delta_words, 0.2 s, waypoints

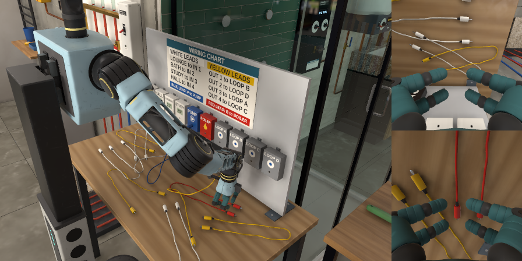R 124 847 931, -2 100 2, 55 0 83, 24, tips 19 -20 109, 19 20 109, -19 20 109, -19 -20 109. L -334 681 1431, 3 100 2, -63 0 78, 24, tips 19 20 109, 19 -20 109, -19 -20 109, -19 20 109. Base. Camera 884, 0 49 87, 100 -1 0

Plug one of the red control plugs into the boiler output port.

R down 6 close 1t500500500i500500500m500500500r500500500 L right 0 tipaway 0 open 1t500501500i500499500m500500500r500501500 B500500500
